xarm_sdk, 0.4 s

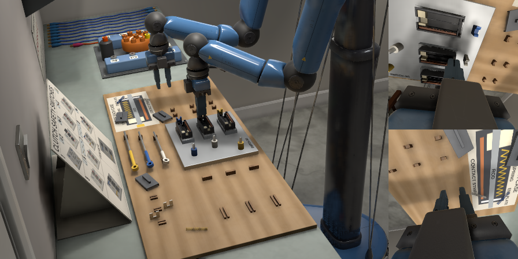R 478 -239 94, 0 0 -100, 100 -4 0, 27. L 404 -10 83, 0 0 -100, -1 -100 0, 1. Base. Camera 754 1454 890, -19 -84 -50, -96 26 -8
right.set_servo_cartesian([477.9, -239.2, 93.7, -179.8, -0.1, 88.0])
right.set_gripper_position(245)
left.set_servo_cartesian([403.6, -10.2, 83.0, -180.0, 0.1, -0.3])
left.set_gripper_position(12)
base.move(0.0, 0.0, 0.0)

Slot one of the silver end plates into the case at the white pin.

right.set_servo_cartesian([478.0, -239.2, 93.7, -179.8, -0.1, 88.1])
left.set_servo_cartesian([403.9, -10.5, 74.7, -179.3, 0.1, -0.3])
left.set_gripper_position(1)
base.move(0.1, 0.1, 0.0)
